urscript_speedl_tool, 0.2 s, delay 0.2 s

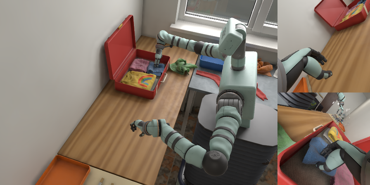R 188 1136 1578, -2 100 -6, -33 -6 -94, 27, tips 13 20 104, 18 59 105, 4 59 105. L 42 1039 867, -15 98 15, 70 21 -68, 30, tips 12 -18 104, 18 -60 105, 3 -60 106. Base. Camera 1171, 3 67 75, 100 -4 0

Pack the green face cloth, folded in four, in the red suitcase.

speedl(in_tool([-0.001, 0.001, -0.006, 0.04, 0.00, 0.00]), a=5) # right
rq_move(140) # right
set_thumb([-0.001, -0.011, 0.000]) # right
set_index([0.000, 0.008, 0.000]) # right
set_middle([0.000, 0.009, 0.000]) # right
speedl(in_tool([0.000, 0.000, 0.000, 0.00, 0.00, 0.00]), a=5) # left
rq_move(162) # left
set_thumb([0.000, 0.000, 0.000]) # left
set_index([0.000, 0.000, 0.000]) # left
set_middle([0.000, 0.000, 0.000]) # left
set_base([0.000, 0.000, 0.00])
